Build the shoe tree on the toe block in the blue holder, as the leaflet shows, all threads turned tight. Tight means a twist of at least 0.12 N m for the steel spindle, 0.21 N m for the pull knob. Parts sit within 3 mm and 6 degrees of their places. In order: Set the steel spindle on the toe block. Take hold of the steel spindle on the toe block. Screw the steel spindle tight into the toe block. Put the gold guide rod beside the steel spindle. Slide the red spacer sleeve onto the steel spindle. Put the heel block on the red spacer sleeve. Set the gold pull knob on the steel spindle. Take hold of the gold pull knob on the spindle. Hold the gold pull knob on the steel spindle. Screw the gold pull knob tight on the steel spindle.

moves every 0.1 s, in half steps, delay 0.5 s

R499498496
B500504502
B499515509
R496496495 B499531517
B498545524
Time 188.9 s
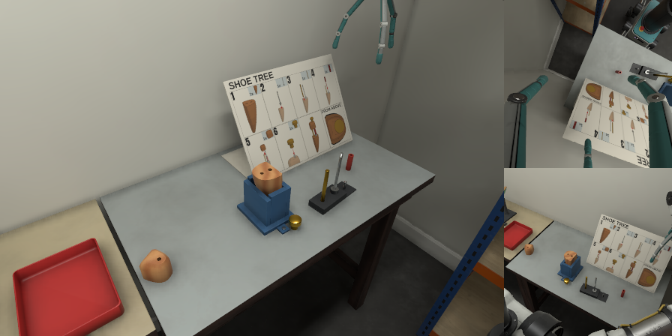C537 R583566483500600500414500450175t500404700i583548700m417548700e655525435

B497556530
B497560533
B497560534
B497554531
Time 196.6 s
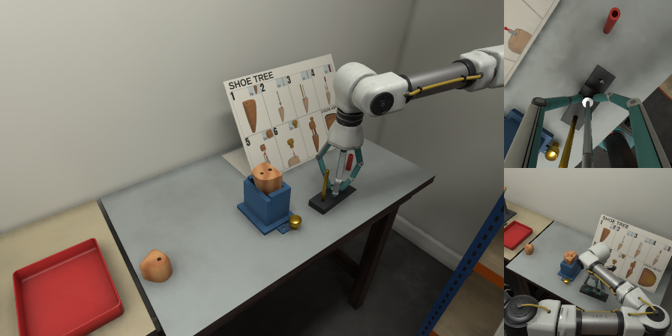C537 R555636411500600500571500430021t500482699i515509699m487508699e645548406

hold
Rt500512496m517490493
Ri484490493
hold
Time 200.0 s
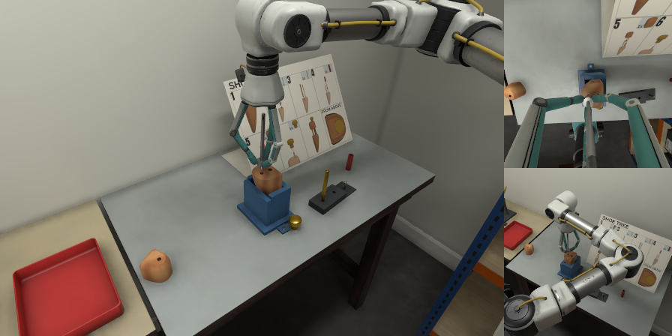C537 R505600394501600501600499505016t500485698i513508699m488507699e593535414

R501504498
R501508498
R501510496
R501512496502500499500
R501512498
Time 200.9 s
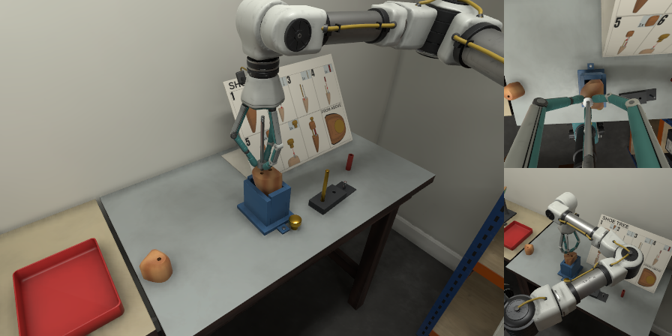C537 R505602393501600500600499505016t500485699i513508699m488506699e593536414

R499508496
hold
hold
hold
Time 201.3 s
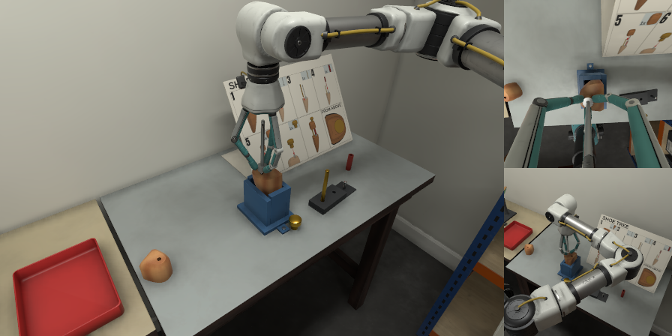C537 R505604394501600501600499505016t500485699i513508699m488506699e593537414

R499500498500544500500t500512496i483490493m518490492e502494499
R499500498500586500500
R499500498501624502500t500513496i481490493
R499500498502638501500e504494501
R499500498502642501500
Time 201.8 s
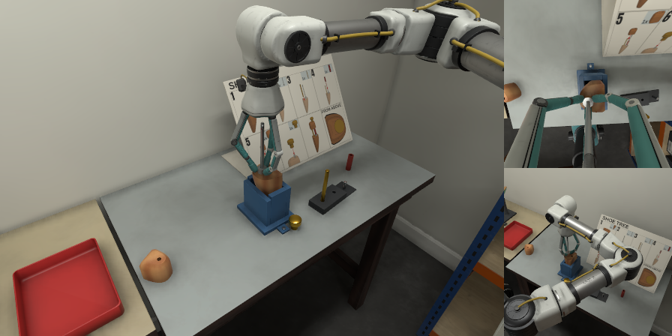C537 R505606393501600501600499505016t500485699i513508699m489507699e593538414

R499500498502644501500
R498500499502644501500e500496500
R499500498501644502500
R499500498501644502500e502492499
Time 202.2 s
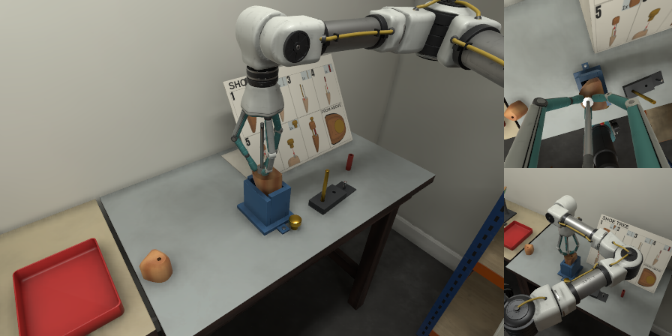C537 R505606393501600501596499471016t500485699i514507699m489507699e593537414

R500500500501644502500
R500500500500644500500
R500500500500644500500i481491493m517489493e502494499
R500500500502644499500
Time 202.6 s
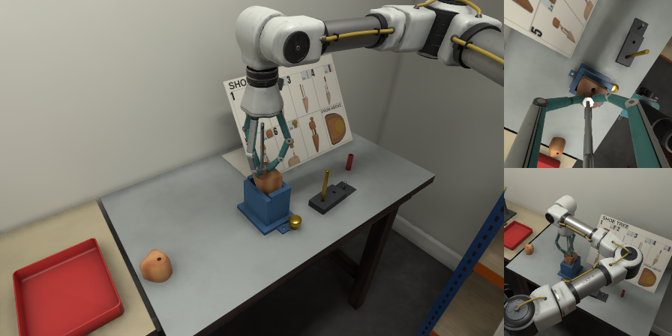C537 R505606394501600501547501412016t500485699i514507699m489507699e593536414

R501500498502644501500
R501500498502644501500e506492500
R502500499502646501500
R502500499502646501500
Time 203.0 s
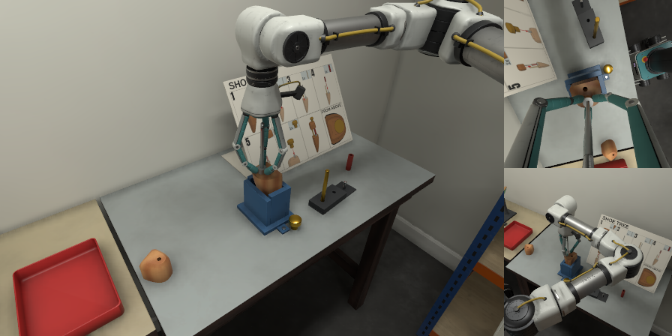C537 R505606394501600501471501404016t500485699i514507699m489507699e593535414

R502500499502644501500e506492500
R501500498501644502500
R503500497501644502500
R503500497501644502500e504490499
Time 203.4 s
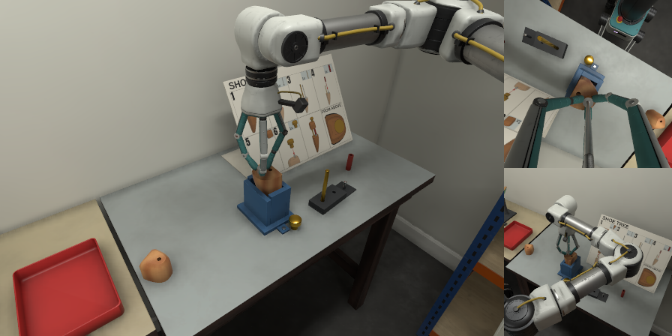C537 R505606394501600501412501453016t500485699i513508699m489507699e593534414

R503500497502644501500
R503500497502644501500
R501500498502644501500
R501500498501644502500e502496499
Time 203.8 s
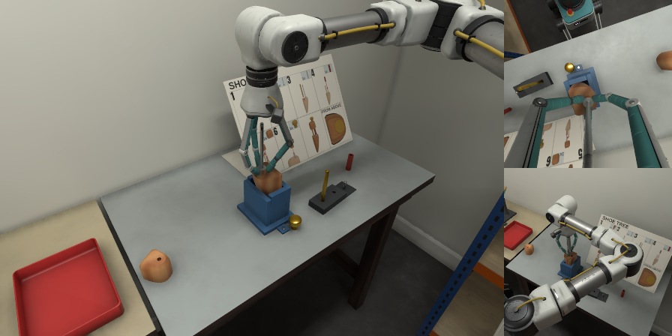C537 R505606394501600501404501529016t500485699i514508699m489507699e593532414

R501500496501646502500i480491492
R501500496502646501500m517489493
R501500496502638501500t500509497i485493495m513491495e504488499
R501500496502598499500t500503499i495498498m505497498
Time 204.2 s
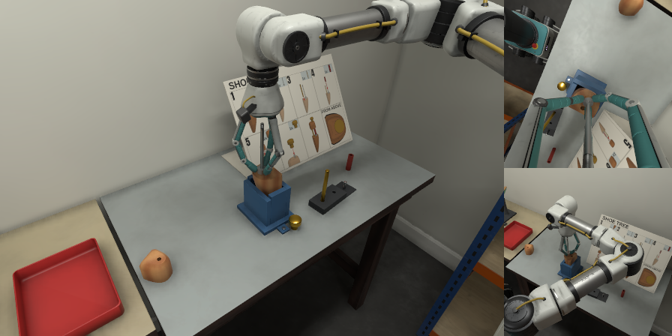C537 R505606394501600501453500588016t500485699i514508699m489507699e594530414

R501500496500548500500t500499500i501500500m500501500
R501498496500476500500t500499500i501501500m499501500
R501496498499418498500t500499500i501501500m498501500
R499494498499378498500t500498500i501502500m498501500
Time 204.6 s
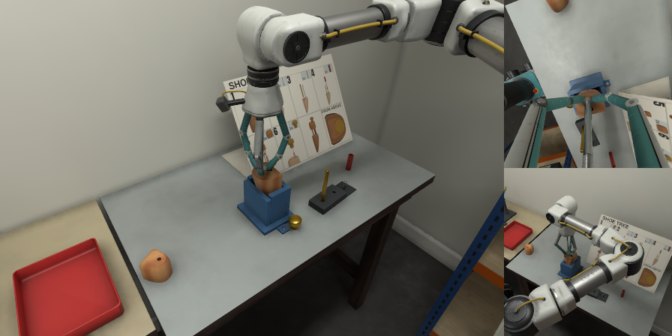C537 R505606394501600501530499595016t500485699i513508699m489507699e594529413

R499494496498360499500i502501500e501512502
R499494496498354499500
R499494496498352499500m497501500
R499494498499350498500t500499500e502508501
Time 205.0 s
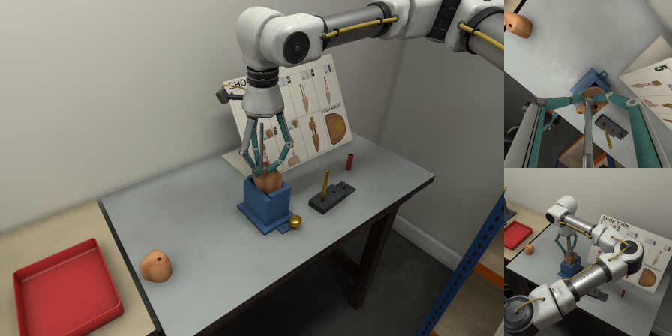C537 R505606394501600501563499578020t500483699i515508699m488508699e594528413

R499494498499350498500m497501500
R499496498499350498500
R499498496498350499500e502510501
R499498496498352499500i500501500
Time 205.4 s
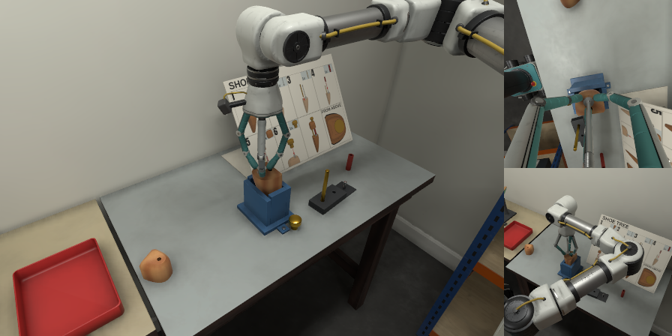C537 R505606394501600501498499600024t500481699i517510699m486508699e594530413

R499498498498352499500
R499498498499352498500
R499498498499350498500e502508501
R499498496499350498500
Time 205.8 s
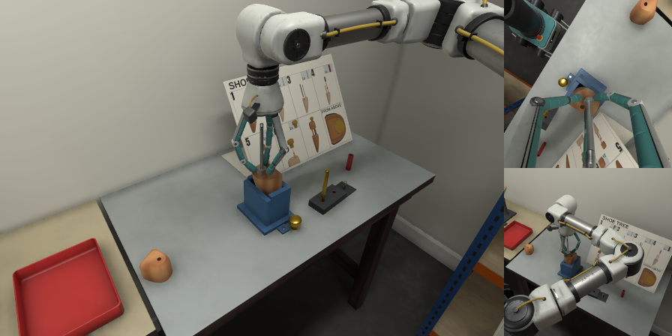C537 R505605394501600501426500567027t500480699i517510699m483510699e594531414

R499496496499350498500
R499498496499352498500
R499498498498352499500e502508501
R499498498498352499500
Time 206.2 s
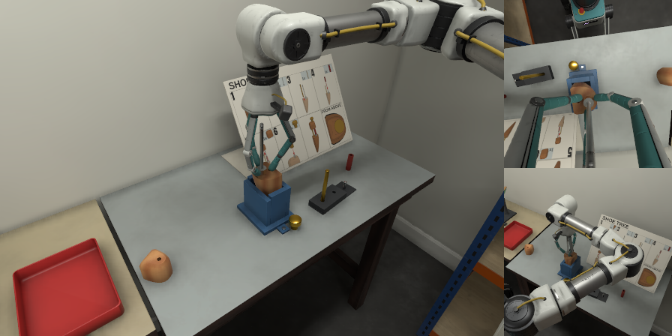C537 R505605394501600501400501492027t500480699i517510699m483510699e594533414

R499498496498350499500
R499500496499350498500
R499500496499350498500e502510501
R499502498499350498500
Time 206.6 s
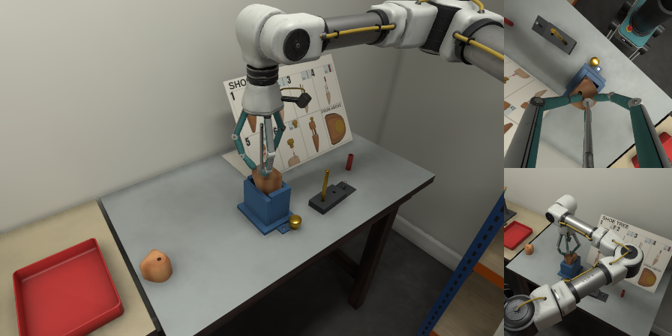C537 R505605394501600501438502422027t500480699i517510699m483510699e593534414

R499502498499352498500
R499502498498352499500e500508500
R499502498498352499500t500502500i499499500m501499500
R499500496498350499500t500504500i497498500m503498500
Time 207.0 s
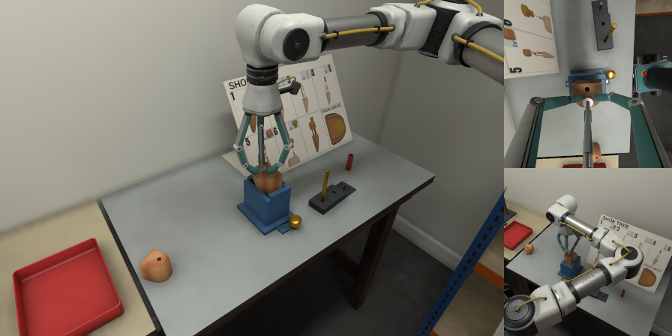C537 R505605394501600501514500401027t500480699i517510699m483510699e593536414

R499500496500358500500e504506501
R499500496500398500500t500504500i497498500m503499500
Rt500504500i497498500m504499500
Rt500499500i497498500
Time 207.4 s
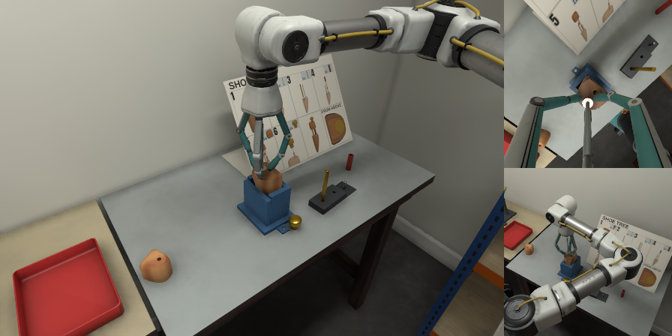C537 R505606394502600501581499442027t500480699i517510699m483510699e593537414

Rt500503499i494496498m506497498
Rt500509497i488492495m513493495
Rt500515495i482489492m519490492
hold
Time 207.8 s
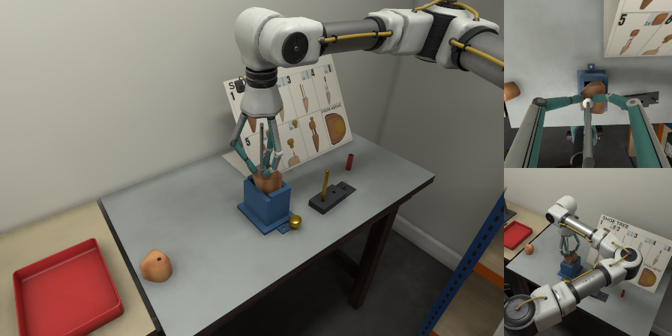C537 R505606394501600501599499514021t500484699i515509699m485508699e593538414

hold
R501496498500544500500i483490493
R499496498501590502500t500510496i485492494m515492494
R499496498501628502500t500508498i488494496m512493496
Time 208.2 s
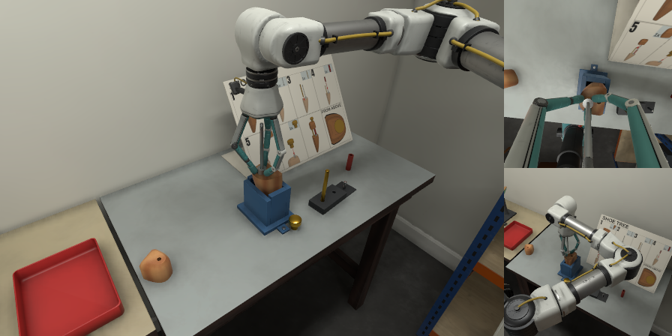C537 R505606394501600501597499523017t500486699i513507699m487507699e593538414

R499498498502642501500e504494501
R501498498502646501500
R501498498502648501500i487495495
R501498498502650501500e504496501
R501498498502650501500
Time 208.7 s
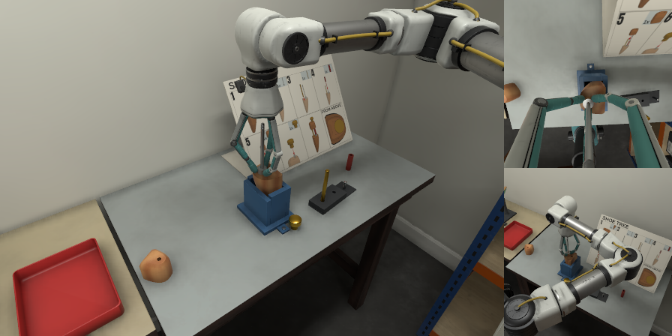C537 R505606394501600501600499497017t500486698i513507699m487508699e593538414

R501498498501650502500e502492499
R501498498501650502500
R501498498501650502500
R501498496502648501500e502494499
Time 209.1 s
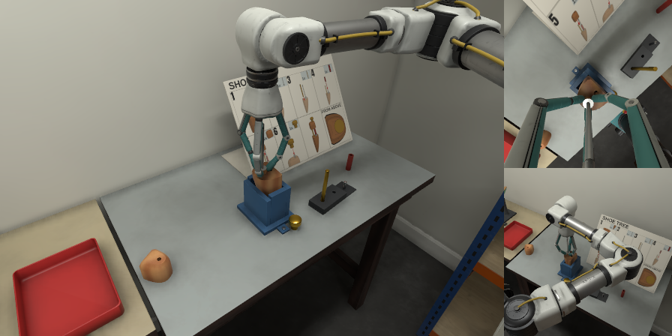C537 R505606394501600501568500426017t500486699i513507699m487508699e593537414

R499498496502648499500
R499498496502648501500
R499498496501650502500e502492499
R501498496501650502500
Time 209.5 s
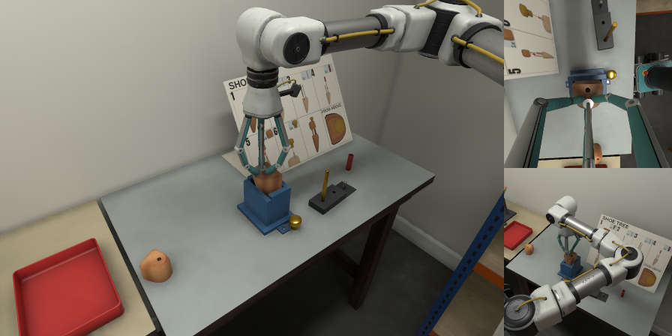C537 R505606394501600501492501400017t500486699i513508699m486508699e594536414

R501498496501650502500
R501498496502650501500e502492499
R499498496502650501500
R499498496502650501500t500508497i487495496
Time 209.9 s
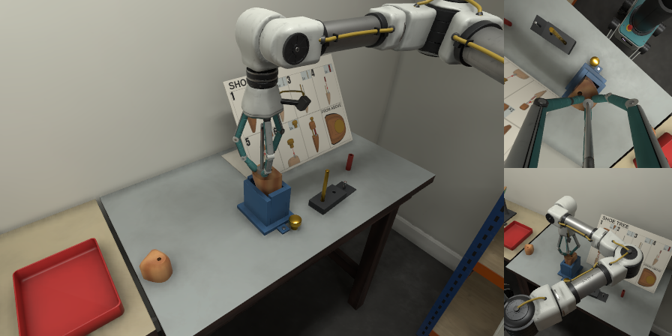C537 R505606394501600501423502437017t500486699i513508699m487508699e593535414

R499498498501650502500e502494499
R499498498501648502500
R499498498501648502500
R499498498502650501500e502490499
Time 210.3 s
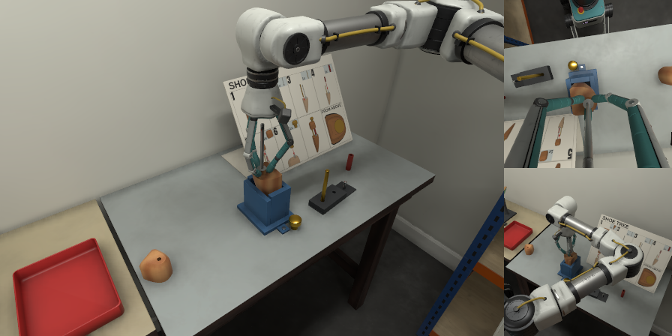C537 R505606394501600501401501513017t500486699i513508699m487508699e594534414

R499498498502650501500
R499498498502650501500
R499498496502650501500e502492499
R499498496502642501500t500506498i490497497m509494497
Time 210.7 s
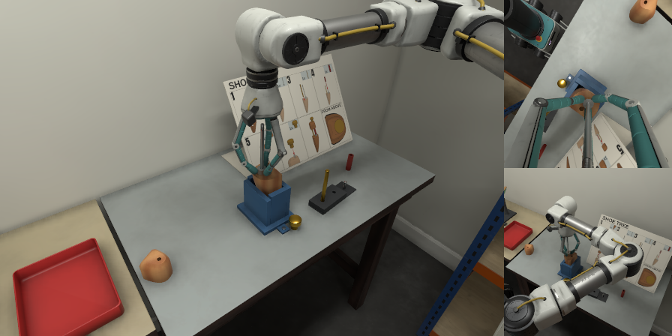C537 R505607394501600501442500581017t500486699i513508699m487508699e593532414

R499498496502602501500t500502499i497499499m503498499
R501498498500550500500t500499500i501500500m499500500
R501496498500476500500t500499500i501501500m499501500
R501494498500418500500t500498500i501501500m498501500e504504501
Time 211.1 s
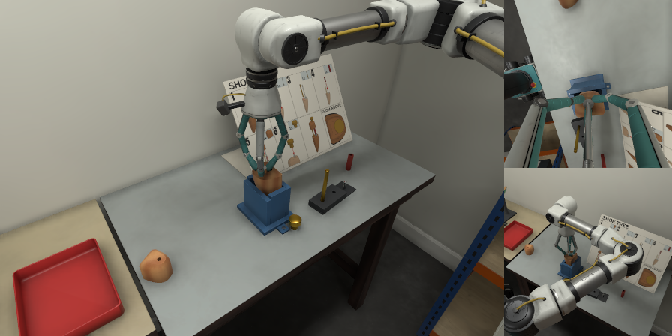C537 R505607394501600501519499598017t500486698i513508699m487508699e593531414

R499494498499378498500t500498500i502502500m498501500
R499492496498360499500t500498500
R499492496498354499500e502508501
R499492496498352499500t500498500m499500500e502508501
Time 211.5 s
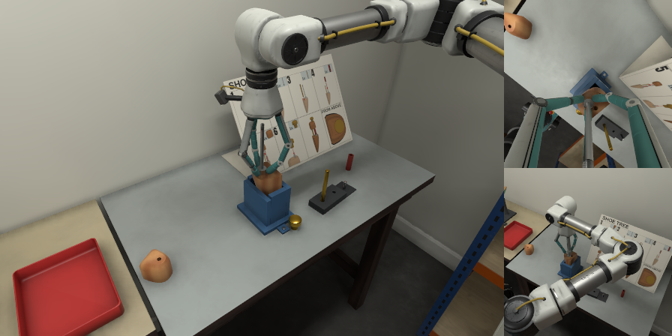C537 R505607394501600501565498576020t500485699i515508699m486509699e593530413

R501494498499352498500i501500500e502508501
R501496498499350498500t500498501
R499498498499350498500
R499498498498350499500e502510501
